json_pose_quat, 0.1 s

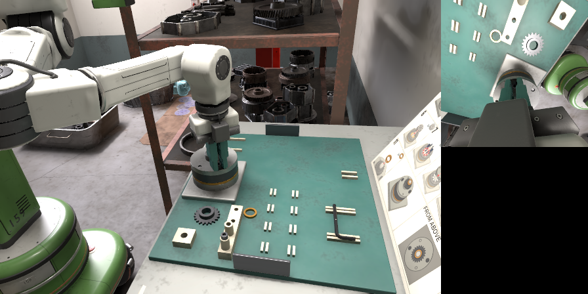R 728 -64 99, 0 1 -100, -83 -56 -1, 12. Base. Camera 893 -651 507, -22 83 -52, 97 21 -8
{"arm": {"position": [0.728, -0.064, 0.099], "rotation": [0.004, -0.882, 0.471, 0.001], "gripper": 0.012}, "base": [0.000, 0.000, 0.000]}

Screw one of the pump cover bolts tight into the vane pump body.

{"arm": {"rotation": [0.004, -0.724, 0.689, 0.000], "gripper": 0.000}}
